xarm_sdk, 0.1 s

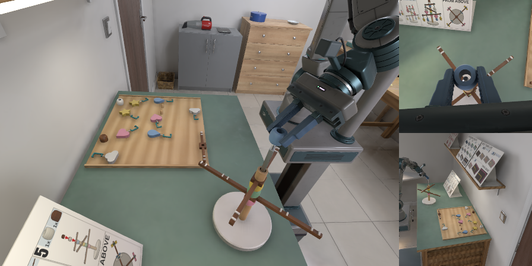R 385 429 352, 63 20 -75, 30 -95 -1, 30. Base. Camera 587 721 597, -10 -76 -64, -99 6 8
arm.set_servo_cartesian([385.4, 428.9, 352.4, -179.6, -41.7, 17.0])
arm.set_gripper_position(235)
base.move(0.0, 0.0, 0.0)

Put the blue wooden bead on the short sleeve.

arm.set_servo_cartesian([386.1, 429.7, 349.2, -179.6, -41.7, 17.0])
arm.set_gripper_position(2)
